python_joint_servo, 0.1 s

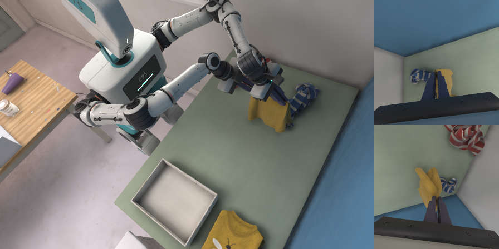R joints 110 -10 -98 72 -99 58 -81, 539 226 238, 53 39 -76, 0 89 46, 7. L joints 118 24 -115 74 87 -78 -136, 656 225 238, 45 27 -85, -1 -95 -30, 8. Torso joints 300. Base. Camera 770 -321 1004, -43 30 -85, 80 57 -20
right.servo_j([1.928, -0.177, -1.704, 1.259, -1.735, 1.015, -1.420])
right.gripper.move(0.007)
left.servo_j([2.057, 0.417, -2.006, 1.296, 1.517, -1.364, -2.382])
left.gripper.move(0.008)
torso.move(0.300)
base.move(0.000, 0.000, 0.000)

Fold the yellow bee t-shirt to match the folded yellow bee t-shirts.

right.servo_j([1.895, -0.143, -1.746, 1.324, -1.816, 0.953, -1.332])
right.gripper.move(0.008)
left.servo_j([2.025, 0.392, -2.033, 1.318, 1.456, -1.341, -2.333])
